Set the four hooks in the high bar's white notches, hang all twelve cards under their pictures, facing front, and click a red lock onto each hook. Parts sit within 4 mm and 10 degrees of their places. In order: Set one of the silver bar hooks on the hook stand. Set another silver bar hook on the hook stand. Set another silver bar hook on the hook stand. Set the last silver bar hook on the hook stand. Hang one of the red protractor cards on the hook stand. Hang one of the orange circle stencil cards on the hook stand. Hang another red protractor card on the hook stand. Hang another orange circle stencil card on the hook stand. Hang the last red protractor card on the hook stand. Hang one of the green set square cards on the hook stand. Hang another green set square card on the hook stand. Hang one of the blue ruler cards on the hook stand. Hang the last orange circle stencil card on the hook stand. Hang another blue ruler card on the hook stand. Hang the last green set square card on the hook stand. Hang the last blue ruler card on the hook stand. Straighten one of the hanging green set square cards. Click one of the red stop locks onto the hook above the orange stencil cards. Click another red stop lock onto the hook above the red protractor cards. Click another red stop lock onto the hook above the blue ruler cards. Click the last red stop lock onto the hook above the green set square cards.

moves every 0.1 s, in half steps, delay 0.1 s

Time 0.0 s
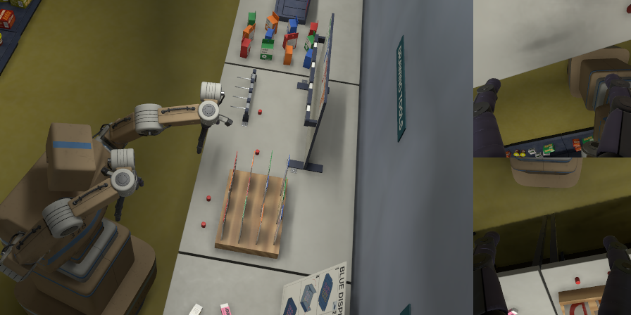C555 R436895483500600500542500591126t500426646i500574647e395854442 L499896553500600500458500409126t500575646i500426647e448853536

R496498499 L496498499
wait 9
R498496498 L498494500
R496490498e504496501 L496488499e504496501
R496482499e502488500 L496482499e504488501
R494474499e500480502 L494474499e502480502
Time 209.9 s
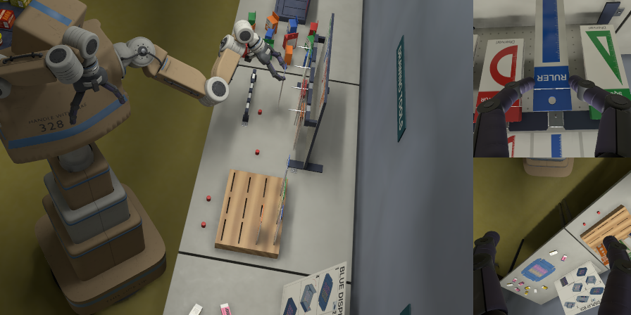C555 R421798498505600492584500555126t500426646i500574647e361760490 L568875619570570488516500599041t500528646i500471647e500858573

L498496502
hold
hold
L500490500
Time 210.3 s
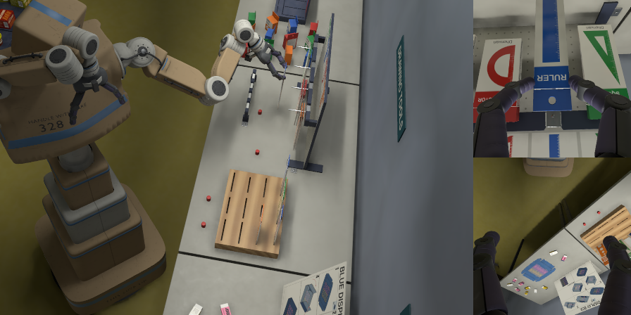C555 R421798498505600492584500555126t500426646i500574647e361760490 L568875619570570489516500599041t500528646i500471647e500858574

L504484499
L514478498500502498500
L523476497
L531480496
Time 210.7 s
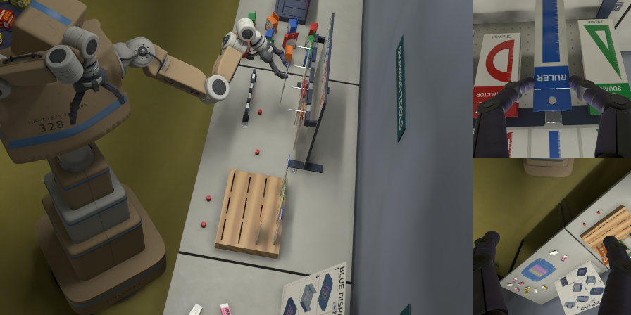C555 R421798498505600492584500555126t500426646i500574647e361760490 L571873619571570488516500599041t500528646i500471647e500857575

L537486495
L543492494
L547494492
L548494490498500498500
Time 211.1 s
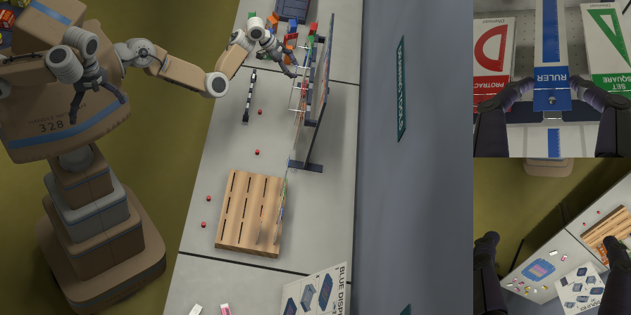C555 R421798498505600492584500555126t500426646i500574647e361760490 L579871618570570488517500599041t500528646i500471647e500858581

L543494492
L529496496
L514496498
L504494499
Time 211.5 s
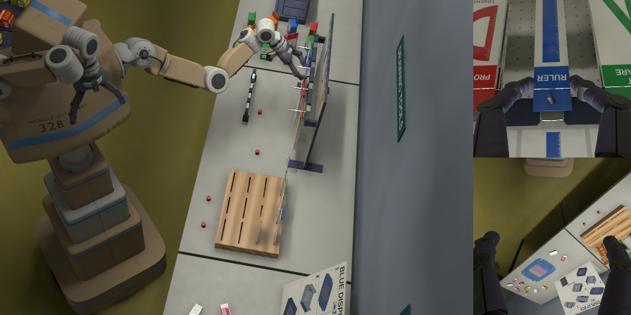C555 R421798498505600492584500555126t500426646i500574647e361760490 L588871616571570488517500599041t500528646i500471647e500857587

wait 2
L496496501
L496496501500500500500t500492498i500512497
Lt500497499i500504499
Lt500501500i500499500
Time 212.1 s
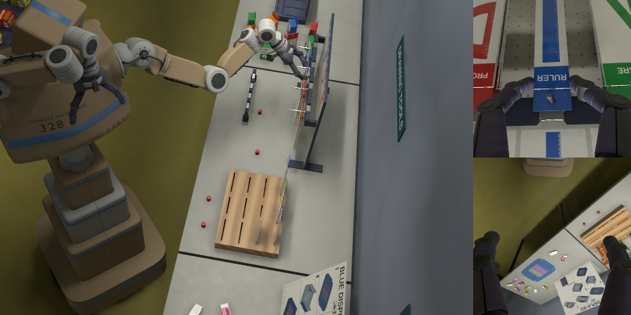C555 R421798498505600492584500555126t500426646i500574647e361760490 L588871616571570488517500599041t500528646i500471647e500857588

Lt500503500i500497500
Lt500505500i500495500
Lt500507500i500494500
Lt500505500i500496500
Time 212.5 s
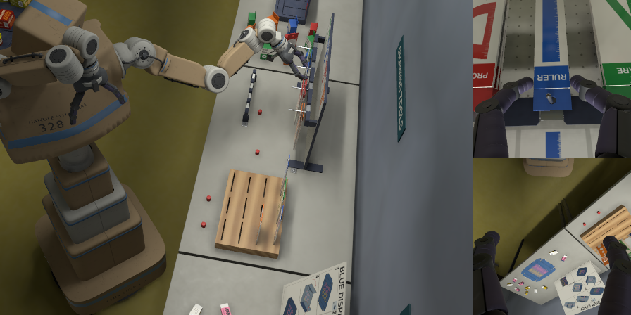C555 R421798498505600492584500555126t500426646i500574647e361760490 L588871616571570488517500599047t500531646i500468647e500857588

hold
L494496499
L484496502
L467496506t500506500i500494500
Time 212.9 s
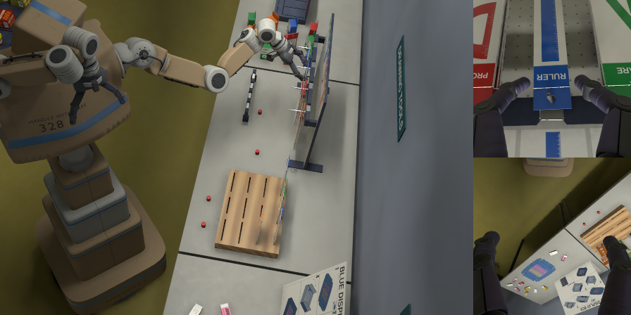C555 R421798498505600492584500555126t500426646i500574647e361760490 L588871616571570488517500599055t500536646i500464647e500857588

L438494510t500510500i500490500
L414494511
L407496498
L412500477
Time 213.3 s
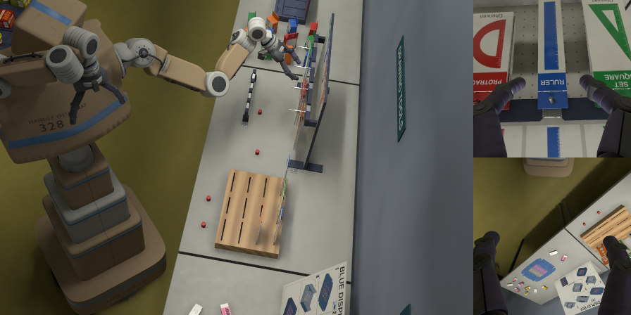C555 R421798498505600492584500555126t500426646i500574647e361760490 L578870618571569488516500599071t500544646i500457647e500857580

L431504441
L451508409
L466508391
L471508385500500502500
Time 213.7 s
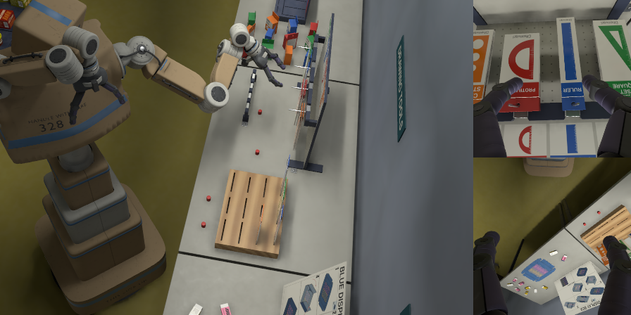C555 R421798498505600492584500555126t500426646i500574647e361760490 L564872607571569488516500599074t500546646i500455647e499856561

L473508384
L473508384
L473508384
L473510384
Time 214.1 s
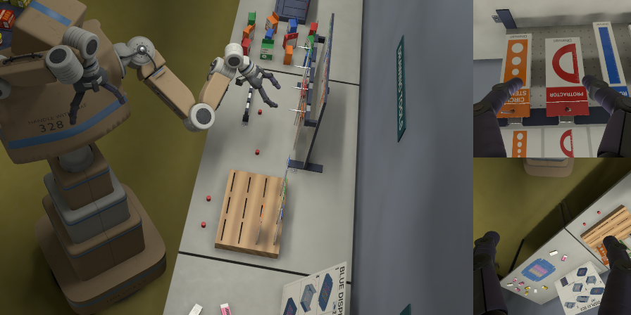C555 R421798498505600492584500555126t500426646i500574647e361760490 L559874583571570489516500599075t500546646i500455647e487863545

L473510386e433548491
L474508388e443544507
L475508384
L475508384e468544542
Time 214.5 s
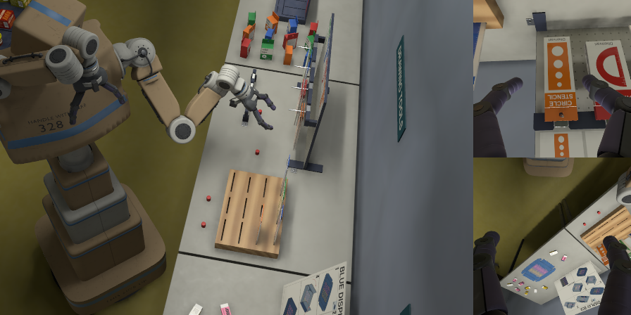C555 R421798498505600492584500555126t500426646i500574647e361760490 L554876560571570489515500599075t500546646i500455647e472873542

L473508382e485536553
L473510382e504522549
L473510384500502502500e522508547
L473510386
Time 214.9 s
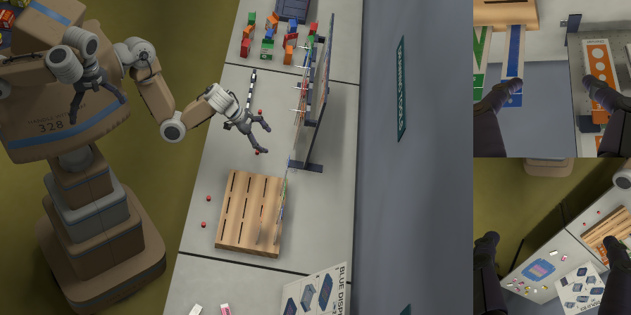C555 R421798498505600492584500555126t500426646i500574647e361760490 L549878535571570489515500599075t500546646i500455647e468881552

L474510386
L475508384
L475508384
L474506388
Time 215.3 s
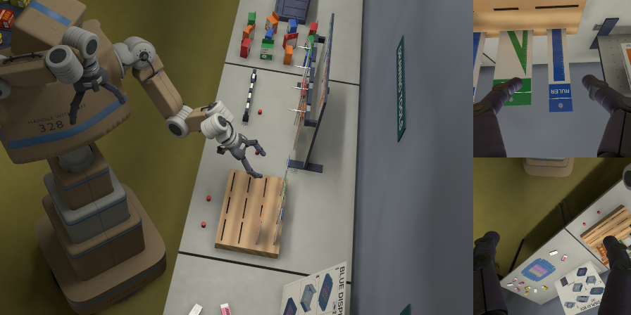C555 R421798498505600492584500555126t500426646i500574647e361760490 L543881511570570489515500599075t500546646i500455647e475878555

L474506388
L474508388
L476508392
L477506396
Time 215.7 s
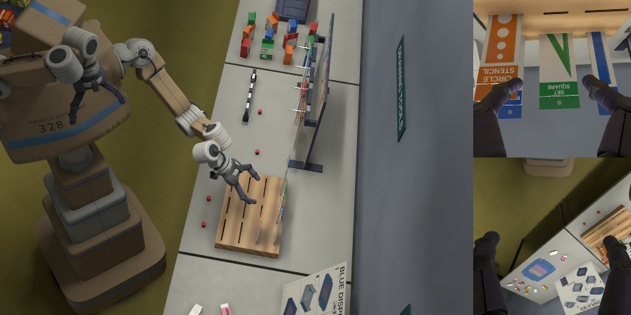C555 R421798498505600492584500555126t500426646i500574647e361760491 L538884487570570489516500599075t500546646i500455647e484868547

L484502419
L493498449
L497496477
L499496496
